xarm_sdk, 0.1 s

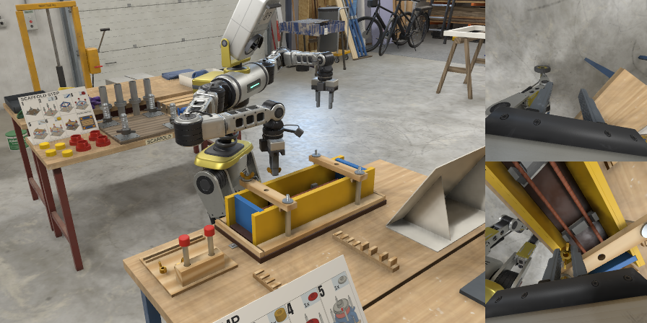R 304 -267 989, 0 -1 -100, 61 -79 1, 19. L 269 399 1031, 0 0 -100, 99 -15 0, 50. Base. Camera 857 -1526 1604, -43 81 -39, 89 45 -5
right.set_servo_cartesian([304.3, -267.5, 988.9, 179.4, 0.2, 37.6])
right.set_gripper_position(145)
left.set_servo_cartesian([268.5, 399.3, 1031.0, 179.9, 0.0, 81.4])
left.set_gripper_position(389)
base.move(0.0, 0.0, 0.0)

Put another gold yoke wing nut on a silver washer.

right.set_servo_cartesian([323.0, -206.0, 992.9, 179.9, 0.0, 48.1])
right.set_gripper_position(1)
left.set_servo_cartesian([268.6, 399.4, 1030.8, 179.9, 0.0, 81.4])
